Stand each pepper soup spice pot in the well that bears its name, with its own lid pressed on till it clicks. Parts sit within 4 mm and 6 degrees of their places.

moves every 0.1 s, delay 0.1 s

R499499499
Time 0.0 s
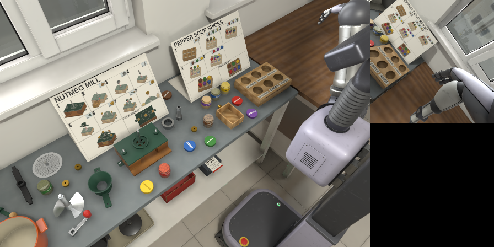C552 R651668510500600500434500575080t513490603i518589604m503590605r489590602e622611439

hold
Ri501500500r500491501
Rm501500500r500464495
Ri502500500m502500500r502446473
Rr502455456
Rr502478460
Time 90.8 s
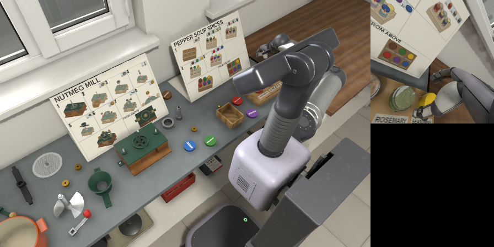C552 R588723522500600500480500598068t513498604i520579605m505580605r492534553e627669433

R440494465500493500500
R441498463500493500500
R441499461500493500500
R442499461500492500500
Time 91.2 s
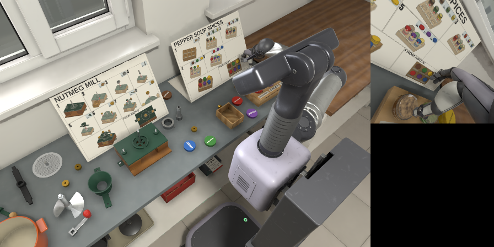C552 R567722510500600500473500596067t513499605i520579605m505579605r492534555e626668434

R442499460499492500500
R442499461499492500500
R442500461500492500500
R441500462500492500500e476494516
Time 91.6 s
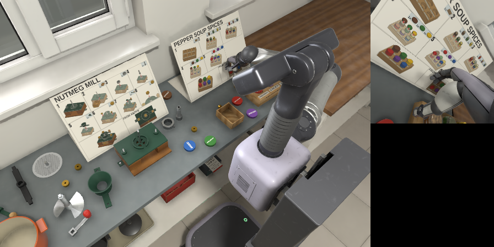C552 R547721497501600500464500593067t513500605i520579605m505579605r492534555e621666438

R441500463500492501500
R439499465500492501500
R438499468500492500500
R436499472500491500500
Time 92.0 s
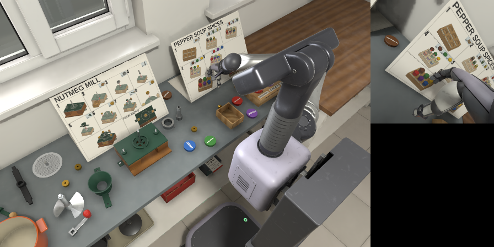C552 R526721485500600500455500589067t513500605i520579605m505579605r492534555e609663445

R435500477500492500500
R433500484500492500500
R432499492500492500500e441497509
R433499503500492501500e440501505
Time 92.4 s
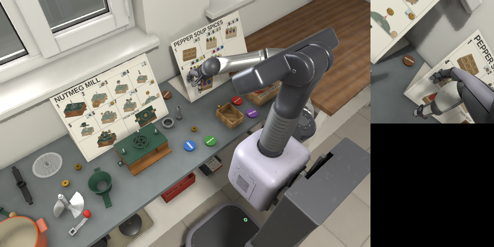C552 R503722479501600500446500584067t513500605i520579605m505579605r492534555e589660450

R435500513500493501500e438506501
R441507525500494501500e441512497
R448517531500494500500
R462531529
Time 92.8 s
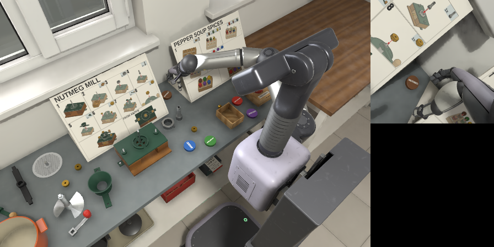C552 R482724486501600499440501580067t513500605i520579605m505579605r492534555e568663449

R476541522501497501500
R489540513
R496531507
R500518503
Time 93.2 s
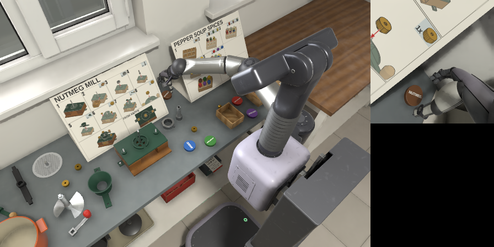C552 R475737492500600499438501578067t513500605i520579605m505579605r492534555e557672447

hold
hold
hold
hold
hold
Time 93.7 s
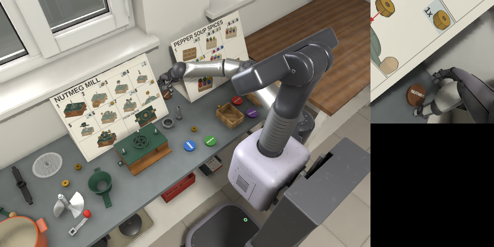C552 R475739493500600500438500578067t513500605i520579605m505579605r492534555e557673447

hold
R500498499
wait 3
R500505499
R499512499
R499520499
R499523498
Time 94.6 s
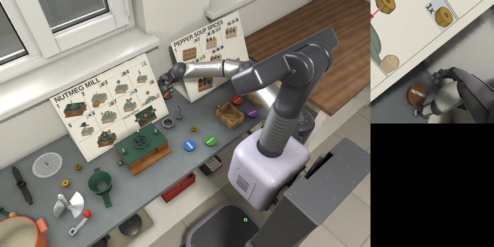C552 R475742493500600500438500578067t513500605i520579605m505579605r492534555e556675446

R500520498
R500515499
R500508499
R500503499
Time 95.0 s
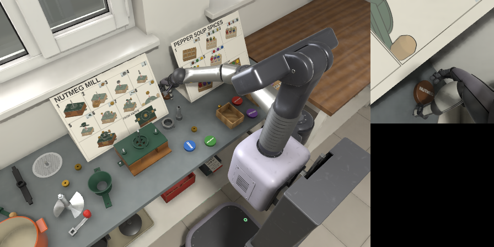C552 R475749493500600500438500578067t513500605i520579605m505579605r492534555e554678445

hold
hold
Rt500503500i500495500m500496500
Rt500510500i500488500m500488500
Rt500510500i500488500m500488500
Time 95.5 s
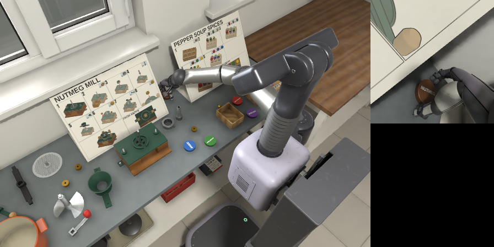C552 R475749493500600500438500578063t513501605i520576605m505577605r492534555e554678445

Rt500510500i500488500m500488500
Rt500509500i500490500m500489500
Rt501512499i500494499m500495498r500500499
Rt502528495i499489498m500490496r500500498
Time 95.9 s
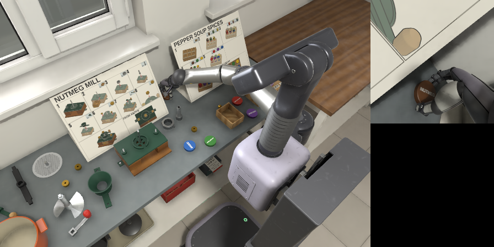C552 R475749493500600500438500578046t512507605i520566606m505566606r492534555e554678445

Rt503541488i498483496m499485494
R500498499t503539489m499484495r500500498
R500491499t504540487i498478495m499480494r500500498
R501481498i498477495r500500498
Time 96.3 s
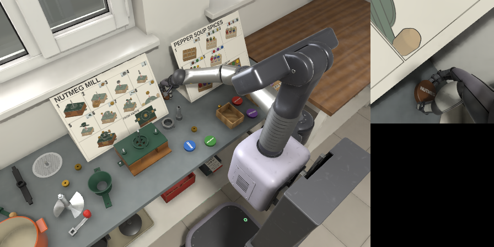C552 R475749493500600500438500578044t513510605i520567605m505566605r492534553e554678445

R503465496r500500498
R506452492
R512443486500502500500t503540487r500500498e527469510
R520442479500503500500
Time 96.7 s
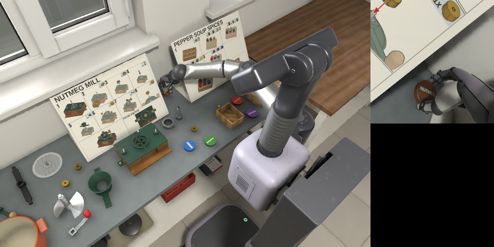C552 R476737491500600500438500578044t513510605i520566605m504566605r492534551e560669448

R533448474500505500500
R544458474500506499500r500501498
R555471486500508499500
R560482501499508499500
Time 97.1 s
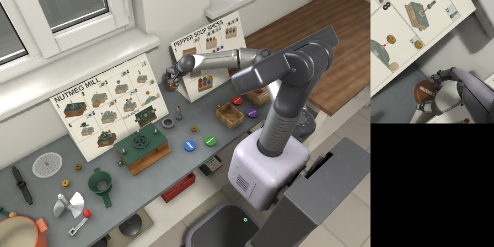C552 R488720483500600501443499582044t513510605i520566605m504566605r492534549e577660450

R561491514499508500500
R556497519499507500500r500501499
R545499514500506499500
R532499508500504499500
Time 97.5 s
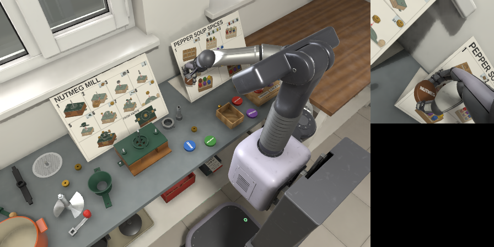C552 R508717488499600500450499587044t513510605i520566605m504566605r492535547e594659449

R518499502
hold
hold
hold
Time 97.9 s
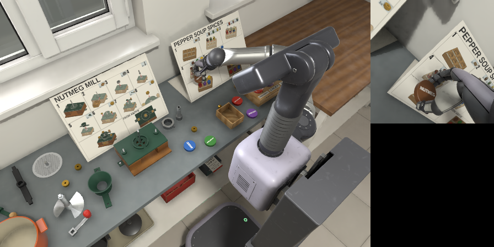C552 R515717489500600500453500588044t513510605i520566605m504566605r492536547e598659448

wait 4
R499500499
Rt502540487i498477494m501481494
hold
R500499499
hold
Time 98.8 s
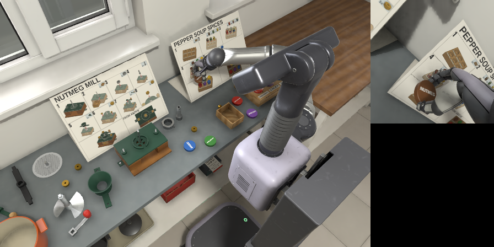C552 R515717489500600500453500588044t511510605i520566605m506566605r492536547e598659448

B498499495
B492496482
B484492464
B477490448
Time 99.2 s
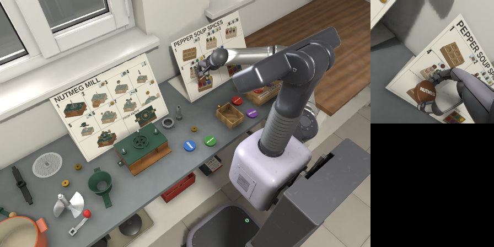C552 R525718490501600500457500590044t511510605i521566605m506566605r492536547e607659444

Rt506540487 B473488440
B473488440
B477489447
B483493461
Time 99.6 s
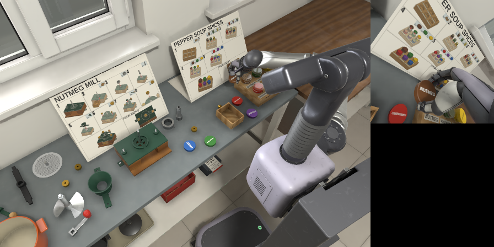C552 R562717487500600500473500596044t512510605i521566605m506566605r492536547e634659429

B492496481
hold
hold
hold
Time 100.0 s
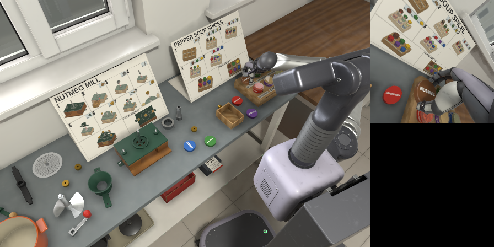C552 R568717486500600500476500597044t512510605i521566605m506566605r492536547e638659426

hold
hold
Rt506540486
hold
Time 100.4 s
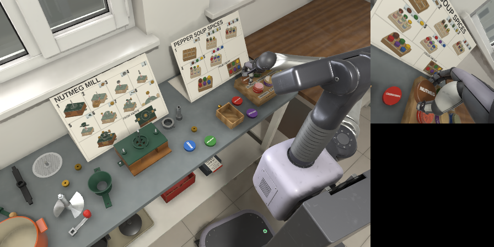C552 R568717486500600500476500597044t512510605i521566605m506566605r492536547e638659426

hold
hold
R501499506500501500500
R504499515500502500500
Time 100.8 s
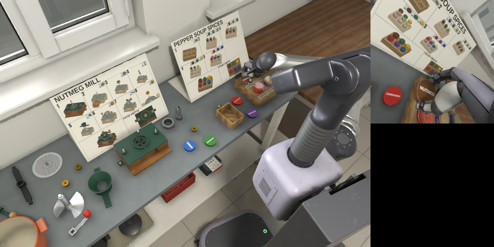C552 R568717487500600500477500597044t514509605i520566605m506566605r492536547e638659426

R508500529500504500500
R511502539500505500500
R511511543500505500500
R510520539500505500500
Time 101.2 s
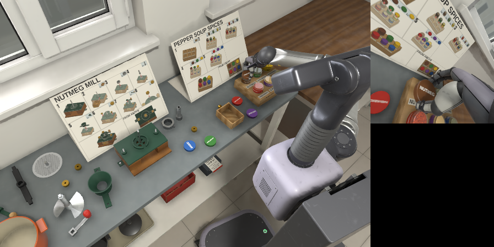C552 R572718499500600499482501598044t514509604i520566605m506566605r492536547e634660428

R507524527
R504522514501502500500
R501514505
Rt502540487
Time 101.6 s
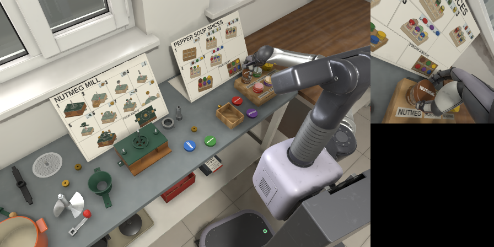C552 R574726506500600500485500599044t514509604i520566605m506566605r492536547e629663431

hold
R500499499
hold
hold
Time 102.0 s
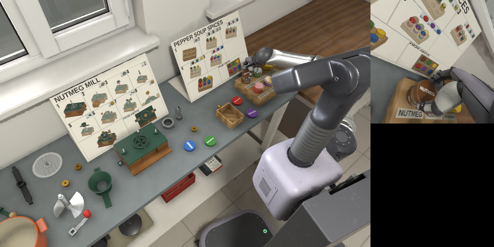C552 R574727506500600500485500599044t513509604i520566605m506566605r492536547e629663431

R500499500
R501500501
R500502501
R500503501
R499504500
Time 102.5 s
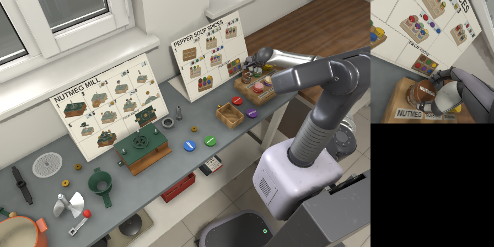C552 R574727507500600500485500599044t513509604i520566605m506566605r492536547e628664431

R499505499
R499505499
R500506499
R500506499
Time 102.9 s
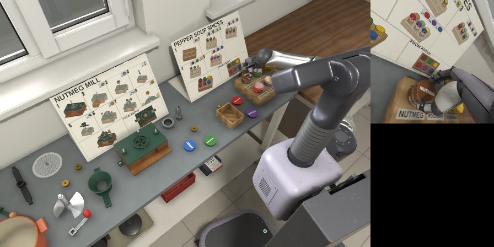C552 R574729507500600500485500599044t513509604i520566605m506566605r492536547e628664431

R500506499
R500505499
R500505499
R500507499
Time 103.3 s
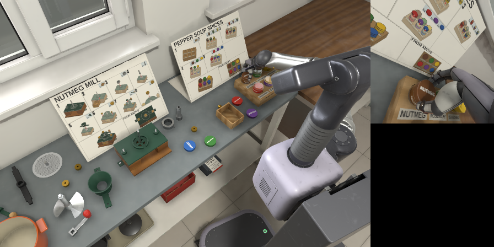C552 R574731507500600500485500599044t513509604i520566605m506566605r492536547e628665431

R500509499
R500511499
R500513499
R500515499
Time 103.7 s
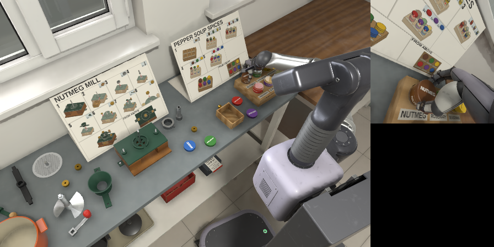C552 R574732507499600501485499599043t513509604i520566605m506565605r492536547e627665431

R500516499
R499501501500500500500
hold
hold
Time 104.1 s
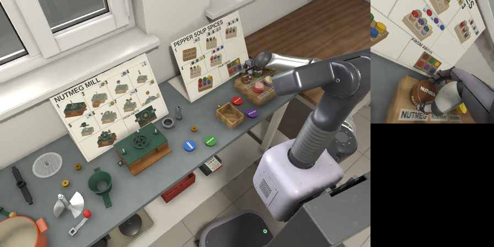C552 R574732507499600501485498599044t512509604i520565605m506565605r492536547e627665431

hold
Ri498479495m499481494
hold
Rt503535491i498482496m499483495
R499500500t501515498i499492499m499493498
R499499500t500499500i499500500m500501500
Rt500498500i500502500m500502500
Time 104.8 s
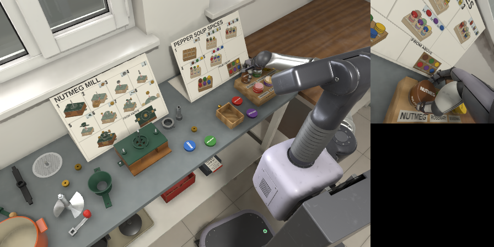C552 R574731508499600501485499599045t512508604i521565605m506565605r492536547e627665431

R500498499t500498500i500503500m501503500
R498494495t500498500i500504500m500504500
R495490490500499500500t500492499i500510500m500510500r500499503
R488488479500497500500t501492500i499511500m500512500r500499504
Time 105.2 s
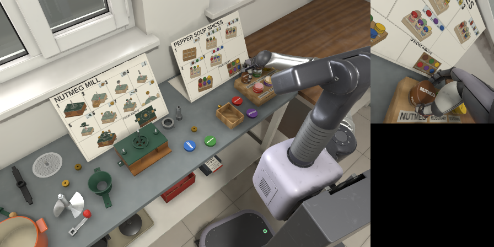C552 R574731507499600501485499599052t512504604i521569605m506569605r492536547e628664431

R482489467500495500500t501495500m500509500r500499504
R475492456500494500500t500499500m499504500r500499505
R471495449500492500500t500502500r500499504
R468497445500491499500r500499504
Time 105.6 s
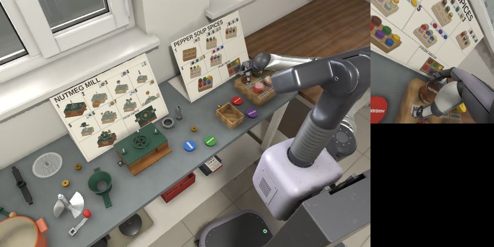C552 R567727496499600501479499598068t513498604i520579605m506579605r492534553e631661430

R468499443499490499500r500500502e504497498
R468499443499490499500
R468499443499489500500
R467499443500489500500
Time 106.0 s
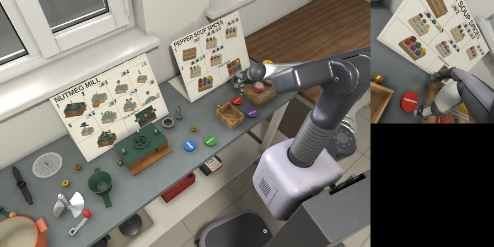C552 R556727477500600501468499595067t513499604i520579605m505579605r492534555e631660429

R467499443500489500500e490498504
R467500443499489500500e484501506
R468500443499488500500
R468501443499489500500
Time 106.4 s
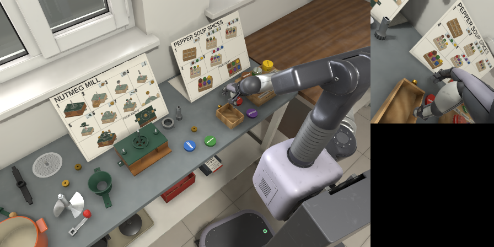C552 R544727457500600500455499590067t513500604i520579605m505579605r492534555e627660431

R468501443500489500500
R468504443500490500500
R469509444500490499500e461506507
R472517450500492500500
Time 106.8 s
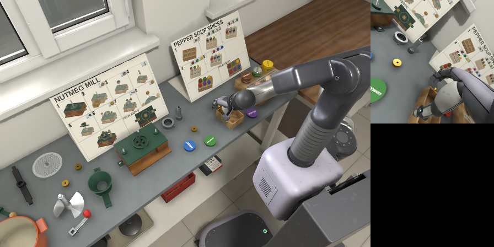C552 R533728438500600500444499583067t513500604i520579605m505579605r492534555e615659434

R476524458499493500500
R483526471
R491524484
R496516493500499500500
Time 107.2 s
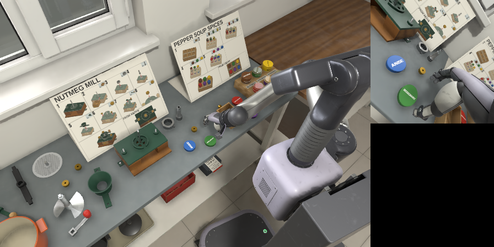C552 R526736424500600500438500578067t513500604i520579605m505579605r492534555e604665435

hold
R499502499
hold
hold
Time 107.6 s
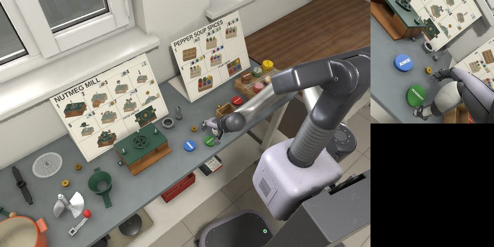C552 R525739423500600500437500578067t513500604i520579605m505579605r492534555e603666435

hold
R500507500
R500514500
R500521499
R500522499e498516500
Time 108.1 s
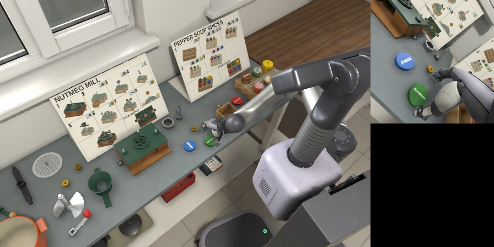C552 R525743423500600500438500578067t513500604i520579605m505579605r492534555e603668435

R500520499
R500515499
R500509499
hold
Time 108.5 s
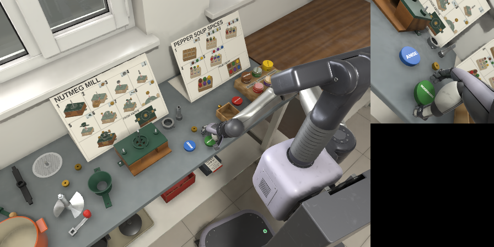C552 R525749423500600500438500578067t513500604i520579605m505579605r492534555e602672435

hold
hold
Rt500506500i500495500m500496500
Rt500514500i500487500m500488500
Rt500514500m500488500
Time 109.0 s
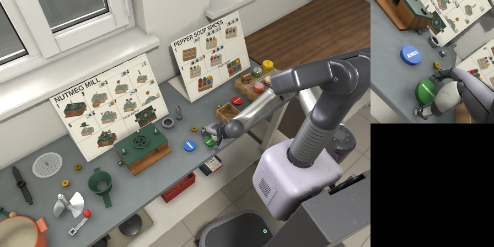C552 R525749423500600500438500578057t513505604i520574605m505575605r492534555e602673435

Rt500513500i500488500m500488500
Rt500500501i500499500m500494500
Rt501515499i499494500m500495499r500500499
Rt502531493i499487498m500489497r500500497
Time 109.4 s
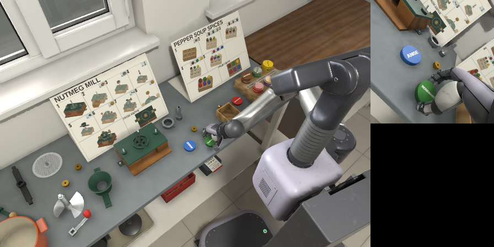C552 R525749423500600500438500578047t513508605i520568605m505568605r492534555e602673435

Rt504542486i498481496m500484495
R499498500m500482494
R500492500t504540486i498478495m500479494r500500498
R500483501r500500498
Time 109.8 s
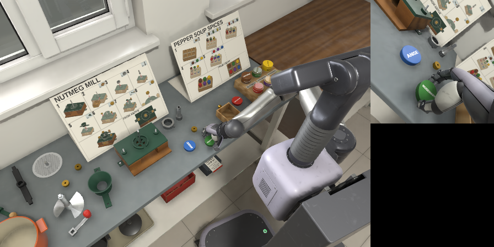C552 R525749423500600500438500578043t513512605i520568605m505569605r492534552e602672435

R502469503r500500498
R505457508500501500500e515474499
R511449517500502500500r500500498e528470498
R518449526500504500500e535470495
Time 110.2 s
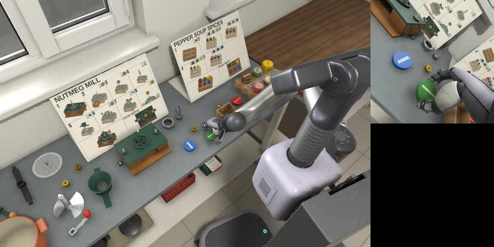C552 R527736426500600500438500579043t513512605i521568605m506569605r492534550e607664435

R525455536500505500500e541475492
R530465543500506500500r500501498e545482490
R533476550500507500500e544491489
R535486553500508499500e539498489
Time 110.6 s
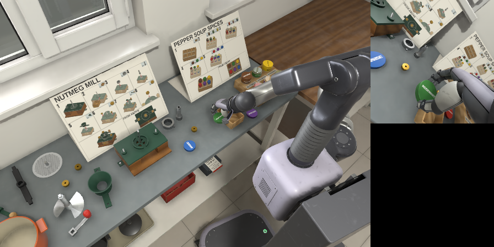C552 R537723440499600500444500583043t513512605i521568605m506569605r492535548e622657432

R536493555500509499500
R536497555500510499500r499501499
R536499555501510500500
R537499555501510500500
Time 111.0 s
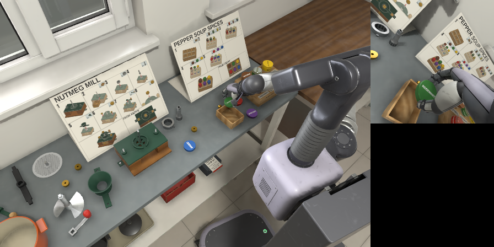C552 R550721460500600499454501589043t513512605i521568605m506569605r491536547e633657428

R537499555501510500500
R537499555500510500500
R536500555500510500500e508507497
R536499555500510500500
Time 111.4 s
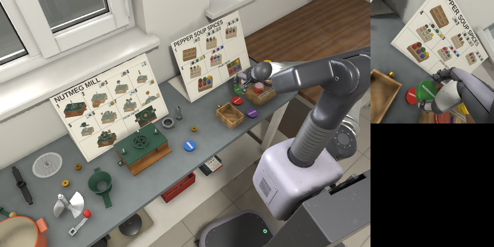C552 R563721479500600500464500593043t513512605i521568605m506569605r491536547e638658426

R537500555501510499500
R536499555501510499500
R536501554501509499500
R536502553501509500500
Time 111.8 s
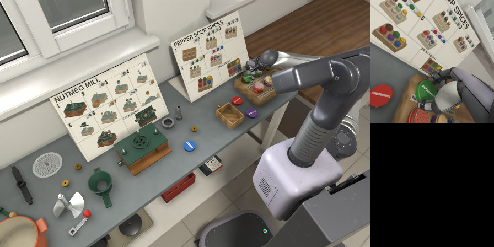C552 R576721499500600499476501597043t513512605i521568605m506569605r491536547e636660427

R534505550501508500500
R530508545501507500500
R522511534
R514512521501503500500
